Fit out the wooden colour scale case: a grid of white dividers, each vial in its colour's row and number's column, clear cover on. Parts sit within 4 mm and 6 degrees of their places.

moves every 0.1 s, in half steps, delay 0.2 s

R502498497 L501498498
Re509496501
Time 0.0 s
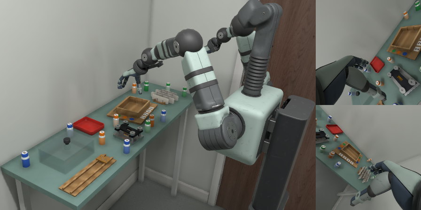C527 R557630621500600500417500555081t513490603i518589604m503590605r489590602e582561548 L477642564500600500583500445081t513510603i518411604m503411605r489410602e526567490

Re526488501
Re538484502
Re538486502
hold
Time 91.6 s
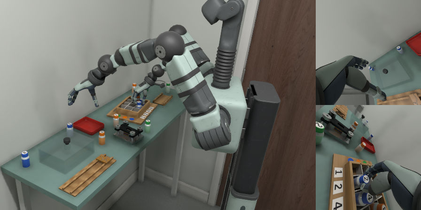C527 R484691631495600496408494460020t512523604i520556606m505554605r492536547e527591616 L434642522500600500599500486081t513510603i518411604m503411605r489410602e511567477

R504462491500498500500t500490500i500509500m500511500r500499504
R513458460502488501500t501488500i500511500m500512500r500498505
R523466428502478501500i500509500m500509501r500498505
R530480409503474500500i500505500r500499504
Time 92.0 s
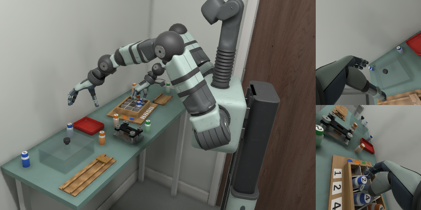C527 R484687630495600496409494459033t512517604i520563605m505562605r492535549e527586613 L434642523500600500599500486081t513510603i518411604m503411605r489410602e511567476

R532490403503472500500t500497500r500500503
R531496400501470498500
R533498401500472500500
R532502405500472500500r500500501
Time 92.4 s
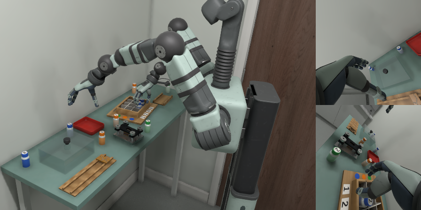C527 R489683614496600497417495444047t513510604i520569605m505569606r492533554e525580605 L434642522500600500599500486081t513510603i518411604m503411605r489410602e511567476

R530506411503474500500
R523516428501478498500e470506467
R518522447501482498500
R509524470500488500500
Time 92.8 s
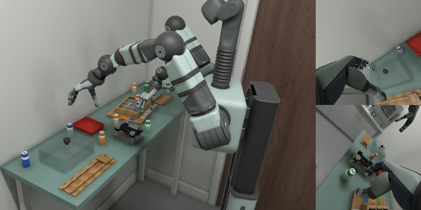C527 R496684594497600497430496428048t513509604i520570605m505569606r492534555e521577596 L434642522500600500599500486081t513510603i518411604m503411605r489410602e511567477

R506520487
R503510495500498500500
R504502498
R501498498
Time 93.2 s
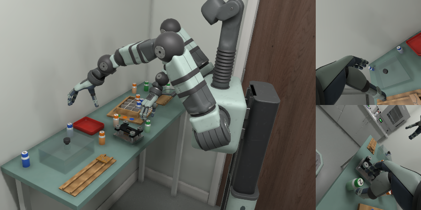C527 R498689586498600497437496422048t513509604i520570605m505569606r492534555e516580594 L434642522500600500599500486081t513510603i518411604m503411605r489410602e511567477

hold
hold
hold
hold
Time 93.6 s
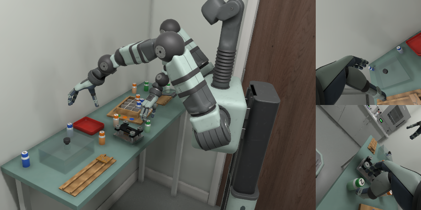C527 R498689586498600498438497422048t513509604i520570605m505569606r492534555e516581594 L434642522500600500599500486081t513510603i518411604m503411605r489410602e511567477

R501500498
R501500498
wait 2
R503508502t500504501i500497500m500496500
R504520505t500508501i500493500m500493500
R502522504t500511501i500490500m500490500
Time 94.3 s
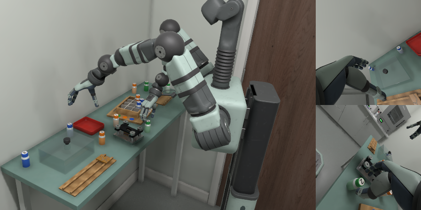C527 R498690586498600497438497422048t513509604i520570605m505569606r492534555e516581595 L434642522500600500599500486081t513510603i518411604m503411605r489410602e511567477

R500518500t500511500i500489500m500489500
Rt500511500i500489500m500494500
Rt500505500i500495500m500494500
Rt500504500i500496500
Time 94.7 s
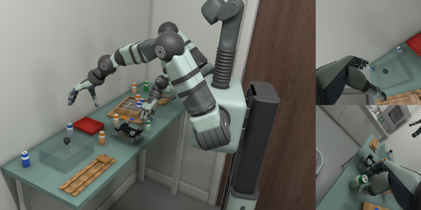C527 R498694588498600497438497422028t513519605i520560605m505559606r492534555e514585597 L434642523500600500599500486081t513510603i518411604m503411605r489410602e511567477

Rt501506498i500496499m500496499r500500499
Rt501513495i499493498m500494497r500500497
R501496498t501510496i499495498m500496497
R501482498t501511497i499493498m500495498
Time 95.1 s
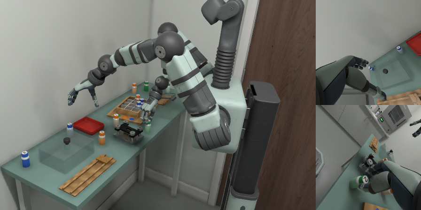C527 R498694587498600497438497422019t513523605i520555606m505554606r492534555e514585597 L434642522500600500599500486081t513510603i518411604m503411605r489410602e511567477

R502460497t501513497i499492498m500493498r500500498
R501434498500496500500t501514496i499491498r500500498
R495414507500490500500t501515496r500500498
R482416526498486499500t501514496r500500498
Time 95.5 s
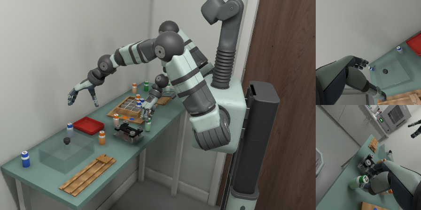C527 R498690587498600497438497422017t513524604i520554605m505553605r492534552e516581596 L434642523500600500599500486081t513510603i518411604m503411605r489410602e511567477

R467432550498482499500t502515496r500500498
R455460571500480500500r500500498
R447484583500480500500
R445496586498480499500
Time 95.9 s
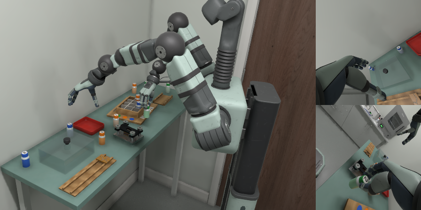C527 R493673595499600497447497415017t512524604i520554606m505553605r492534549e525573594 L435642522500600500599500486081t513510603i518411604m503411605r489410602e511567477

R446500584497480500500t502512497i499493498m500494498r500501499
R444500583499480502500t501511497m500495498
R445498579502482501500
R452498572502484501500t501510497i499494498m500496498r500501499
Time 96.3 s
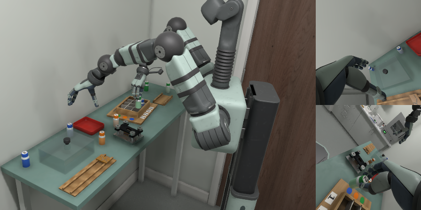C527 R481672614500600495461495408017t513524605i520554606m505553605r492534548e524586610 L434642523500600500599500486081t513510603i518411604m503411605r489410602e511567477

R460498560502486501500
R464500555502488501500m500496499
R466500552502488501500t502512497r499501500e505592538
R472500547502490501500t502515496i498492498m500494498
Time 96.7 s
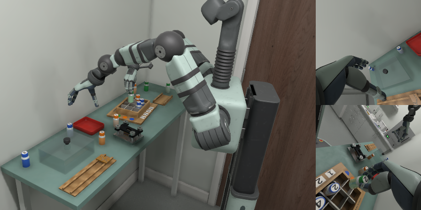C527 R470672628501600495472496404017t513524604i521554605m505553605r492535547e526606624 L434642523500600500599500486081t513510603i518411604m503411605r489410602e511567476

R483500527
R492504511t502513496
R497500500499498502500t501509498i499494498m500496498
R500498497t501508498
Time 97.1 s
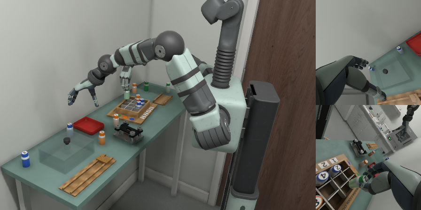C527 R465673637501600496477496403017t513524604i520554606m505553606r491536547e526616627 L434642523500600500599500486081t513510603i518411604m503411605r489410602e511567476

R502498497502500501500
hold
R502496494t501510498
R502500494502498501500t501511497
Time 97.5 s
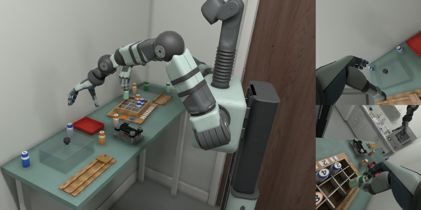C527 R465674638500600495478495403017t513524605i520554605m505553605r491536547e526618627 L434642522500600500599500486081t513510603i518411604m503411605r489410602e511567476

R503516492503496502500
R503532492506496502500
R502548494i499494498
R502554497502498501500
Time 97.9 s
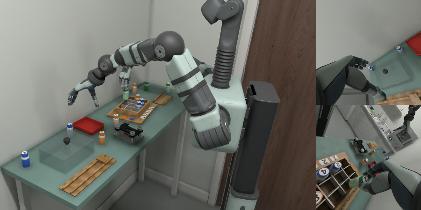C527 R465675638500600497479497402017t513524605i520554605m505553605r491536547e525618626 L434642522500600500599500486081t513510603i518411604m503411605r489410602e511567476

R504550498t501511497i499493498
R502540497t501512497m500495499
R503526495
R503514495
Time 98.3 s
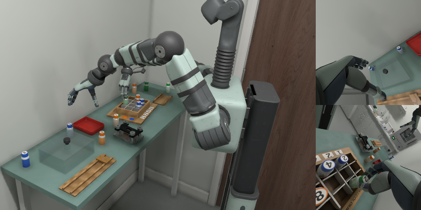C527 R464686638499600498480498402017t513524605i520554605m505553605r491536547e523623626 L434642523500600500599500486081t513510603i518411604m503411605r489410602e511567476

R503504495
hold
Rt501510497m500496498
R502500497t501509498i499494499
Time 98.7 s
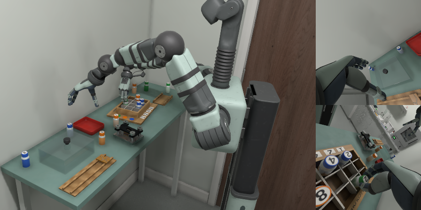C527 R464691638499600498480498402017t513524605i520554605m505553606r491536547e523625626 L434642522500600500599500486081t513510603i518411604m503411605r489410602e511567476

hold
Rt500506498i499496499m500498499
Rt500502500i500499500m500499500
R502502497t499500500i500501500m500501500
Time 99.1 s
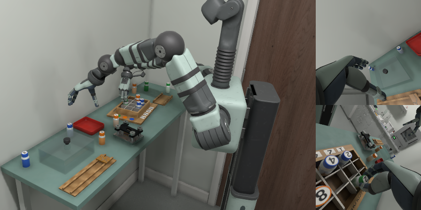C527 R464691638499600498480498402018t513523605i520554606m506553605r491536547e523626626 L434642522500600500599500486081t513510603i518411604m503411605r489410602e511567476

Rt500499500
Ri500501500m500501500
Ri500501499m500502500
R503492495t500497499i500504499m500504500
R503472492500502500500t500493500i500508500m500508500r500499503
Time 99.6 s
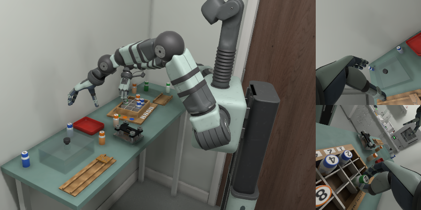C527 R464691638499600498480498402021t513522605i520556606m506555605r491536547e522626626 L434642523500600500599500486081t513510603i518411604m503411605r489410602e511567476

R493456483500508500500t500494500i500506500r500499504
R471462458502520501500t500497500r500499504
R451474431502530501500r501499504
R441486420500536500500i499500500r501499504
